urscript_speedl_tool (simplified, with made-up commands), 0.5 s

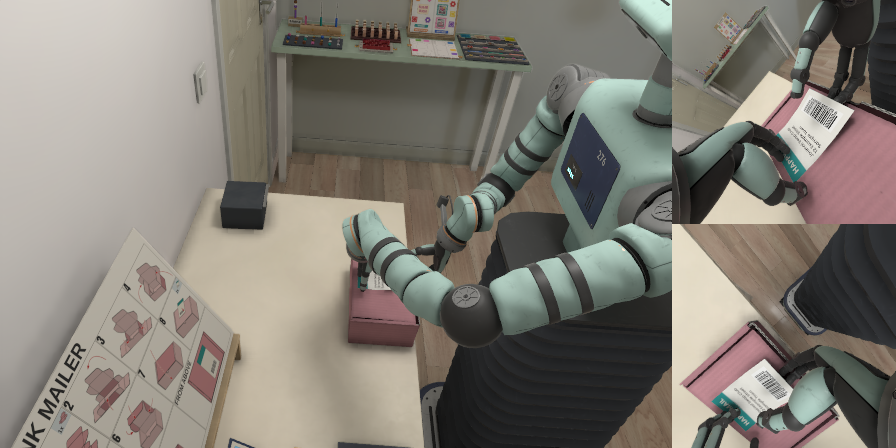R 204 796 805, -89 46 -1, 46 88 -7, 50, tips 13 7 105, 18 72 106, 3 67 104. L 110 815 784, -2 98 -18, -9 -18 -98, 39, tips 13 -14 104, 18 -66 105, 4 -65 105. Base. Camera 907, 4 64 77, 100 -6 0

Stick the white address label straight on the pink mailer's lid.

right: speedl(in_tool([0.078, -0.008, -0.065, -0.01, 0.00, -0.01]), a=5)
right: rq_move(49)
right: set_thumb([0.000, 0.000, 0.000])
right: set_index([0.000, 0.000, 0.000])
right: set_middle([0.001, -0.012, 0.005])
left: speedl(in_tool([0.020, -0.001, 0.002, 0.00, 0.00, 0.00]), a=5)
left: rq_move(123)
left: set_thumb([0.000, 0.000, 0.000])
left: set_index([0.000, 0.000, 0.000])
left: set_middle([0.000, 0.000, 0.000])
set_base([0.000, 0.000, 0.000])
